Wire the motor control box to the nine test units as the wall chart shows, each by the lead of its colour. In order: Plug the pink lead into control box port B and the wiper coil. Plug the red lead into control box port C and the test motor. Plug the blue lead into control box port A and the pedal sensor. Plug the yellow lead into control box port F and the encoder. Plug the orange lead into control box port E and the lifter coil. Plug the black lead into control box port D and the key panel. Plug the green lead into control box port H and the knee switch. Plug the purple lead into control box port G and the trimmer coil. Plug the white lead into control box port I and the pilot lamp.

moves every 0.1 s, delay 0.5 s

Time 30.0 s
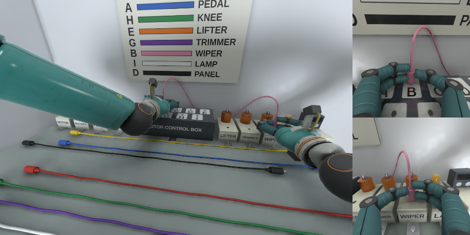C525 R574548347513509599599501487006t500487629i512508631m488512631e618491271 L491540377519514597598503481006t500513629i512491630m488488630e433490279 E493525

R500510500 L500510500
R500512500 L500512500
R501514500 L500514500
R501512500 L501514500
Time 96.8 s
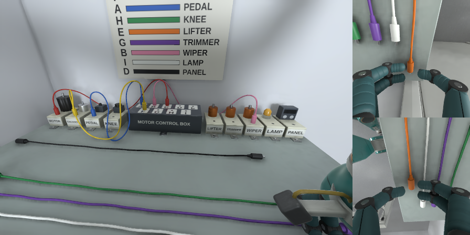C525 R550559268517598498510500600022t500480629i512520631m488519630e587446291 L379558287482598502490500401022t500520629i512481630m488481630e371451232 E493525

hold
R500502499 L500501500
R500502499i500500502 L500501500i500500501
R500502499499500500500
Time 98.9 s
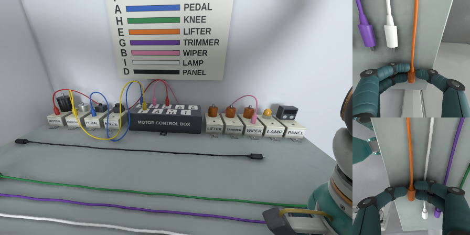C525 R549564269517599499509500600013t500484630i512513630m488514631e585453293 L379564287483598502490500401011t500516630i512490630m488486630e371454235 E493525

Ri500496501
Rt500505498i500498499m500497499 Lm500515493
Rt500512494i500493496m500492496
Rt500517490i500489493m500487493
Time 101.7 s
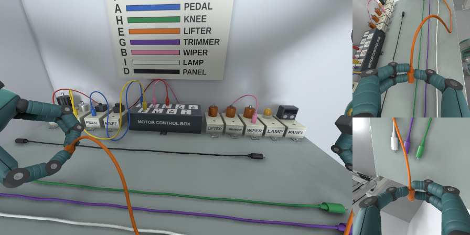C525 R582546297516597481482522596006t500487629i512508631m488512631e619445269 L465534301569565532504541409006t500512629i512490629m488488631e374458242 E493525

R475494531515522527500e512510488 L528497541498484485500e532502532
R476496530515523526500e509511492 L527499541499483487500
R477495529516522525500e504508497 L525498540500483488500
R480499523513519521500e496504507 L521503533499485490500
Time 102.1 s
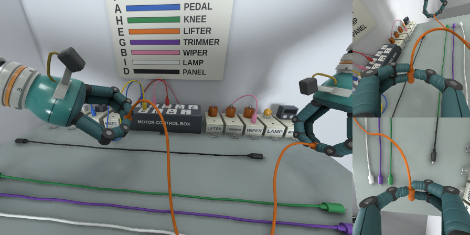C525 R569544311479598498502503600006t500487629i512508631m488512631e622447266 L481529317577548541526536410006t500512629i512490629m488488631e380466252 E493525

R482498518511515517500e486493516 L517502526499487492500
R483499515509513515500 L514504523499488494500
R483497519511515515500t500516490m500486492e483502521 L517502527500486493500
R479500526513519518500t500514491i500487493m500487493e485523523 L524505534500482491500
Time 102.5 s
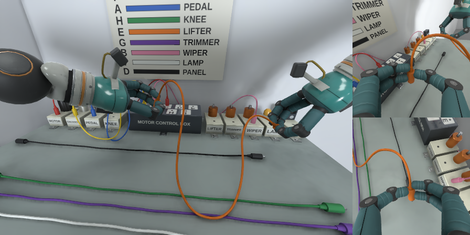C525 R556541328447578534540488591006t500487629i512508631m488512631e627452262 L495527337574531560555524420006t500512629i512490629m488488631e397469268 E493525

R477504533515523521500 L529508541500479490500
R475505538517525522500t500516489i500485491m500486491 L530509547501477490500
R474507538516523519500t500517489m500485491 L527512547501478491500
R478508535512519515500 L522512543501481493500
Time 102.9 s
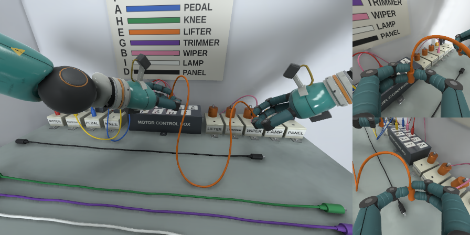C525 R550539335441560554559487579006t500487629i512508631m488512631e622450267 L501527347566525571569517430006t500512629i512490629m488488631e406472273 E493525

R482507530508513510500 L516509538501486495500
R487506523505507505500 L511507529500492498500
R492504516502502502500 L507504520
R496502508t500515491i500486492m500486493 L503503510
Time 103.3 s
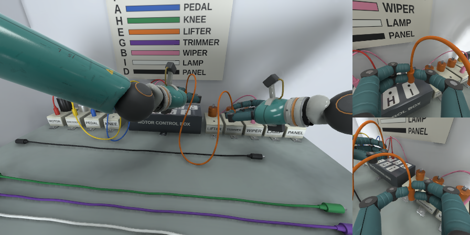C525 R540540350451528582585494553006t500487629i512508631m488512631e613463279 L512531365545517588589505454006t500512629i512490629m488488631e427481280 E493525

R498501502t500512493i500489494m500489494
hold
Ri500488493
L499500500
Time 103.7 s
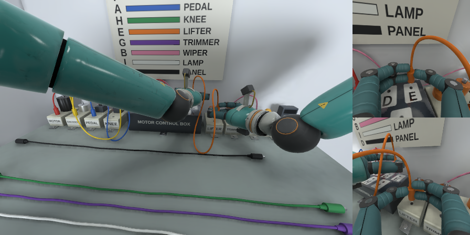C525 R534543363462514592593500538006t500487629i512508631m488512631e599479287 L519534381530514594595500470006t500512629i512490629m488488631e454492278 E493525

R498500500 L497500500 B500500498
R496500501 L495500500500499500500 B501500496
R493500501500499500500 L492500499 B501500494
R490500501500498500500 L489500500500498500500 B501500492
R487500500500497500500 L487500499500498500500 B501500489
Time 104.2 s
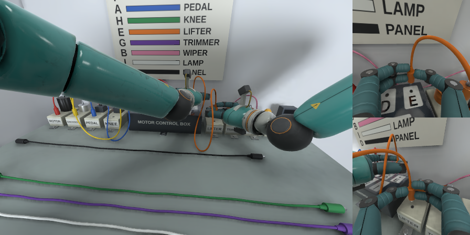C525 R533543364462514592592500538006t500487629i512508631m488512631e599479288 L519535382530514594595500470006t500512629i512490629m488488631e455493278 E493525

R486499500500497500500 L485500498500497500500 B502500487
R484500500500497500500 L482500499500497500500 B502500485
R481500500500497500500e488500506 L480500499500497500500 B502500484
R480500500500497500500 L478500498500496500500 B503500482
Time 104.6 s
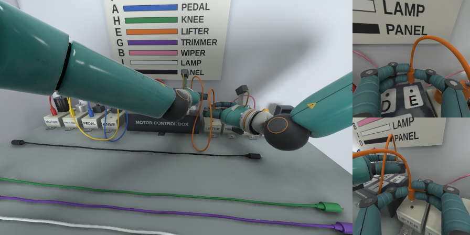C525 R530543364461514591592500539006t500487629i512508631m488512631e597479288 L515535382528514595596500471006t500512629i512490629m488488631e452492279 E493525

R479499500500496500500 L476500497500496500500 B503500480
R477500500500496500500 L475500497500496500500 B503500479
R476500499500496500500 L474500496500496500500 B503499478
R475500498500495500500 L473500495500496500500 B503499477
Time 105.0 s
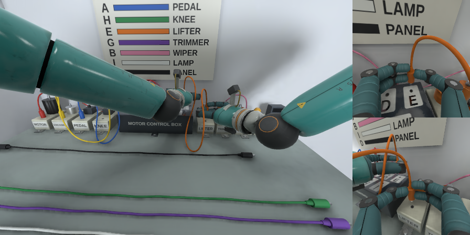C525 R523543364457514589590500544006t500487629i512508631m488512631e594480290 L508535381524514596597500475006t500512629i512490629m488488631e445491279 E493525

R475500498500495500500 L472500495500495500500 B503500476
R474500497499495500500 L472500495500495500500 B503500476
R474500497499495500500 L472500494500495500500 B503500476
R475500497500496500500 L472500493500495500500 B504500477
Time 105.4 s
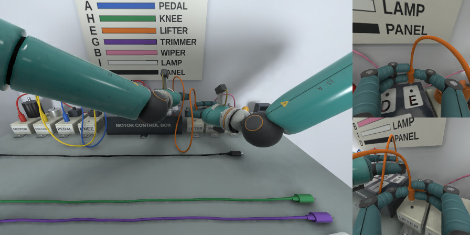C525 R513543364452514587587500549006t500487629i512508631m488512631e588481292 L497534380518514597598500481006t500512629i512490629m488488631e437490280 E493525

R475501496500496500500 L473500493500496500500 B504500477
R476500496500496500500 L474500494500496500500 B503500477
R477500495500495500500e485500503 L475500493500496500500 B503500478
R478499495500495500500 L477499492500496500500 B503500479
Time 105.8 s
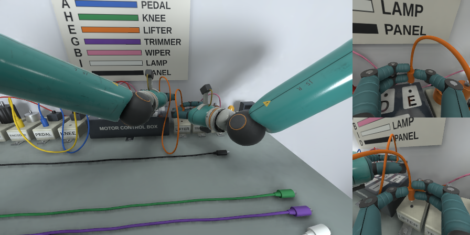C525 R503543363446514583584500554006t500487629i512508631m488512631e583482294 L486534378512514598599500488006t500512629i512490629m488488631e429489278 E493525

R480499496500496500500 L478500493500496500500 B503499481
R481501495500497500500 L480501493500496500500 B502499482
R484500496500497500500 L482500493500496500500 B502500484
R485499496500497500500 L484499494500497500500 B502500485
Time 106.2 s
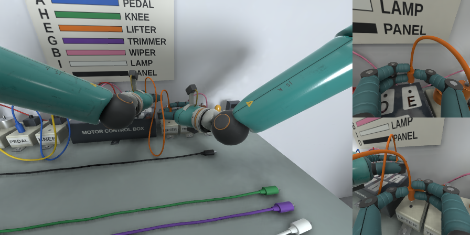C525 R491543361440514579580500560006t500487629i512508631m488512631e576483295 L473535374505514599600500495006t500512629i512490629m488488631e420487277 E493525

R487499496500498500500 L485500495500498500500 B502500487
R489501497500498500500 L489501496500498500500 B501500490
R492500498 L492500497 B501500492
R495499498500499500500 L494499497500499500500 B501500494
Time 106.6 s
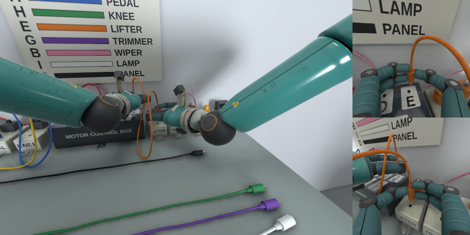C525 R483543359436514576576500565006t500487629i512508631m488512631e571484295 L464535371500514599600500500006t500512629i512490629m488488631e414486275 E493525

R497499499
L498500500
L499500500
R500500500
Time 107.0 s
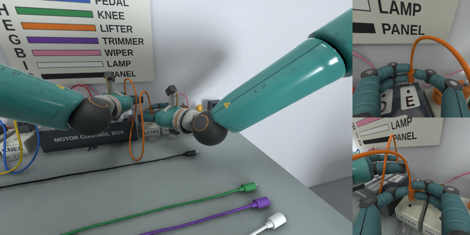C525 R479543358434514574574500567006t500487629i512508631m488512631e569484296 L459535370497514599600500503006t500512629i512490629m488488631e411486273 E493525

hold
hold
R500500500 L499500498499500501500
L498500496499500502500
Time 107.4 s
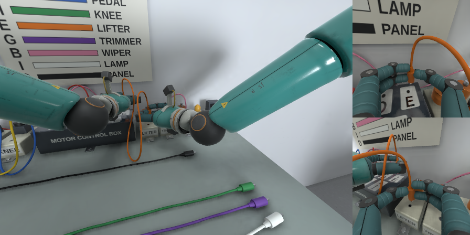C525 R478543357434514573574500567006t500487629i512508631m488512631e568484296 L458535369496514599600500504006t500512629i512490629m488488631e410485273 E493525

R499502499500500502500 L498502496499500502500
R498504498500500504500 L498505496
R498507498 L499506497
R498507499 L499506498
R499507500 L500506499
R500506500 L500506500
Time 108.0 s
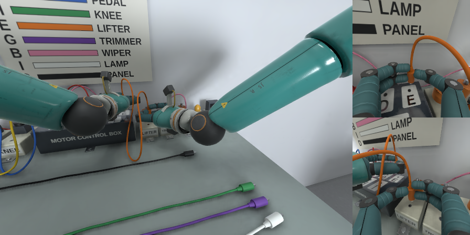C525 R478543357433514573574500567006t500487629i512508631m488512631e568485295 L457535368496515599600502504006t500512629i512490629m488488631e409485273 E493525

R500506500 L501506500
R500506500 L500506500
R500505499 L500505500
R500505499t500514492m500488493 L500504500
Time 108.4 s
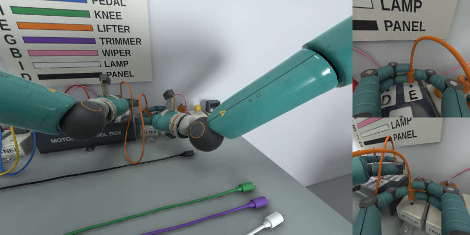C525 R477546357433512573574503567006t500487629i512508631m488512631e567489295 L457537367496516599600503504006t500512629i512490629m488488631e409486272 E493525

R500505500t500515490i500487492m500487492 Lt500484489i500513493m500516491
Rt500517488i500485491m500485491
Rt500518488
hold
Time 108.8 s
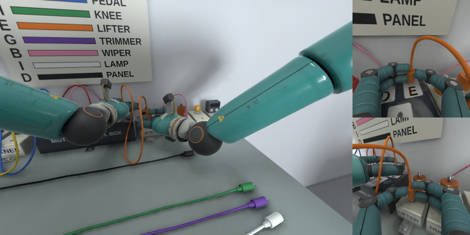C525 R477548357433512573574502567006t500487629i512508631m488512631e567490294 L457539367496516599600502504006t500512629i512490629m488488631e409488272 E493525

Rm500484491 L500503500
R500506500 L500506500
R500510500 L500510501
R500513500 L500512501
R500515500 L499514500
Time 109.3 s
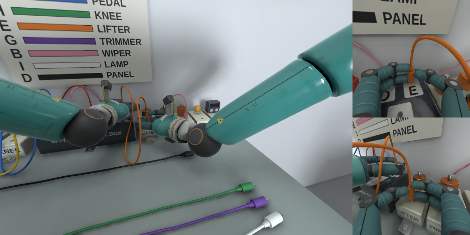C525 R476548357433511573574502567006t500487630i512507631m488512631e566491294 L457540367496515599600502504006t500512629i512490629m488488631e410488273 E493525

R500515500 L499514500
hold
R500507500 L499506500
R500504500 L499503500
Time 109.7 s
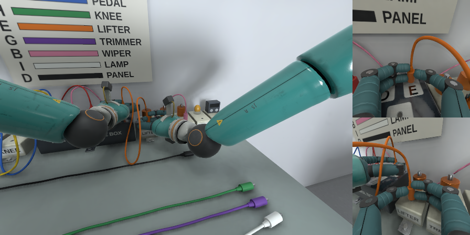C525 R476549357433511574574502567005t500487630i512507631m488512631e566492294 L457541368496515599600502504006t500512629i512490629m488488631e411489273 E493525

R500502500 L499501500
R500500500 L499499500
hold
hold
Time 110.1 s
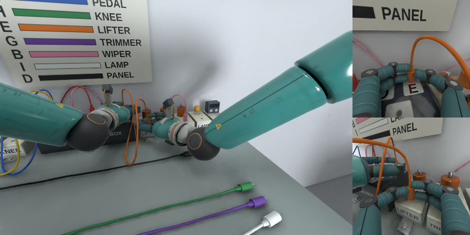C525 R476550358433510574574502567005t500487630i512507631m488512631e565493294 L457542368496515599600503504006t500512629i512491629m488488631e411490273 E493525

Lm500515491
R500501500t500512491i500491493m500490493 L500501500t500489493i500508496m500510494
Rt500502497i500502497m500499497 Lt500499498i500498499m500501497
Rt500493500i500511499m500506499 Lt500507501i500491501m500494499
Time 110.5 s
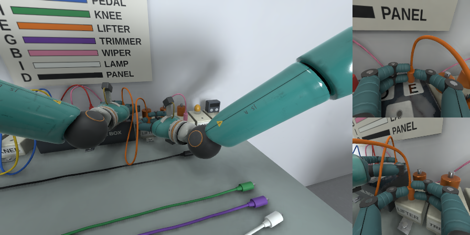C525 R476549357433512573574503567005t500487630i512507631m488512631e566492294 L457541367496516599600502504006t500512629i512491629m488488631e410489273 E493525

R500502500t500492501i500512500m500507500 Lt500508502i500490501m500493500
Rt500492501i500511501m500508500 L500501499t500508501i500491501m500493500
R502502498t500496500i500505501m500504500 L500500492t500504500i500496501m500496501
R504501495t500499499i500501500m500501500 L500498483t500501499i500499500m500499500
R507499491t500501500 L499494472499501500500
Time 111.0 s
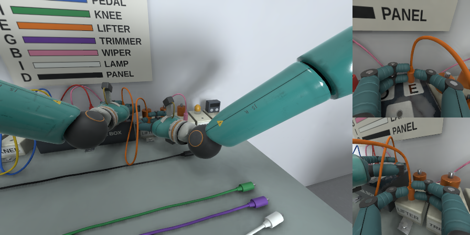C525 R476549357433512573574502567009t500486629i512510629m488513630e566492294 L457541367496515599600502504010t500514629i512488629m488487630e410489273 E493525

R510497489 L495488463497503501500t500499500
R512495486 L486483455492510502500
R514492483499499499500 L475482450488516504500
R514487481496494496500 L465485449485519505500
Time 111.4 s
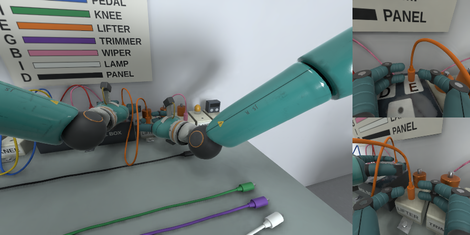C525 R477550356433512573574502567024t500479630i512520630m488520630e567492294 L457541365496515599600502504024t500521630i512480631m488481630e409489272 E493525

R514484480493489492500 L460490451484521506500
R514482479490485489500e524451501 L456494453485522507500
R514481478489483487500 L453498455485522508500
R514481479489483487500 L450500458486521509500e476466439
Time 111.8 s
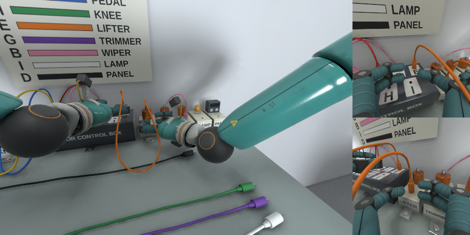C525 R482547350433513573574502567022t500480630i512519630m488519630e574488294 L451534345508526596599506490023t500520630i512480631m488481630e391475263 E493525

R514484479489484487500 L448502461487520509500e485474447
R515486481490485487500 L446504464487519511500
R515489483492486486500 L443505465487517513500
R515495485493487485500 L441506467487515514500
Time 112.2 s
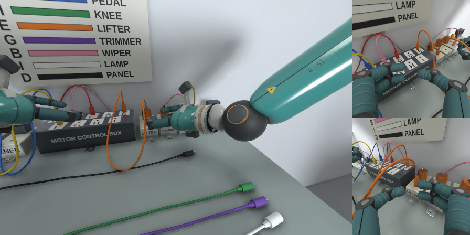C525 R488540341423531556560502580022t500480630i512519630m488519630e585469294 L434531325532547582591511459022t500520630i512480631m488481630e372456237 E493525

R515497488495488485500 L441504470488514515500
R517501492496488483500 L442504474488514516500
R518504494497488481500 L442505476488513517500
R518507497498487478500 L441506477487511519500
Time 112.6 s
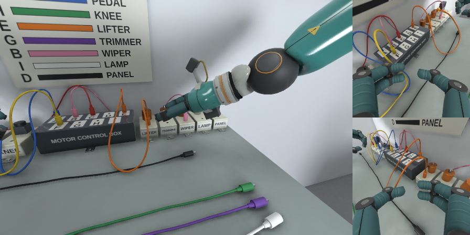C525 R495534332422553533541504591022t500480630i512519630m488519630e593455290 L411533309543566562574514434022t500520630i512480631m488481630e366450215 E493525

R518511499499486475500 L441507479487510520500
R516516502500485471500e463482509 L441510481486509521500
R512519505500484469500e450485512 L443512483485509521500
R507520506501484468500 L445515486485508520500
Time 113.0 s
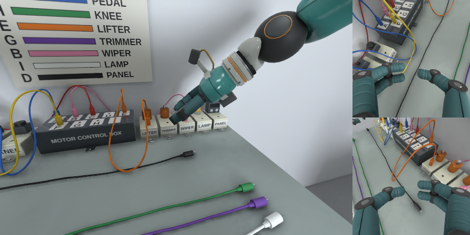C525 R501534327431570518527502596022t500480630i512519630m488519630e595451288 L390534298538582543557516420022t500520630i512480631m488481630e365449208 E493525

R503519505501485469500 L449517489485507519500
R500516504502486472500 L456519493487505517500
R499515503501488475500 L464521497489504515500e504509528
R499512503501491481500 L475519500492503511500
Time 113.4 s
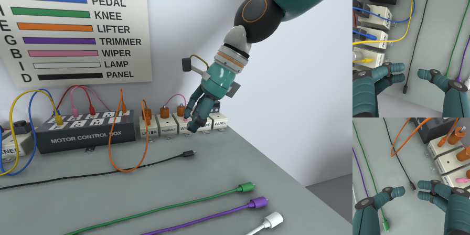C525 R509540327460591506505496600022t500480630i512519630m488519630e586444290 L364538288516596522540514409022t500520630i512480631m488481630e365449208 E493525

R499509502501494488500 L484514503495502507500
R500506500501497494500 L493509501497501504500
L498503501
hold
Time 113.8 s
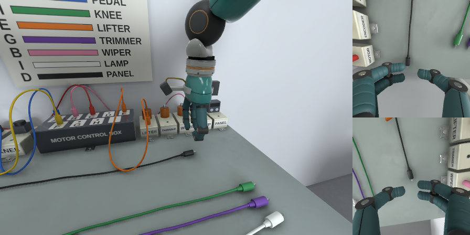C525 R512548329506600503480498598022t500480630i512519630m488519630e557444294 L341547283490600500528503404022t500520630i512480631m488481630e366453219 E493525

hold
hold
hold
R496506498500499500500 L505504503
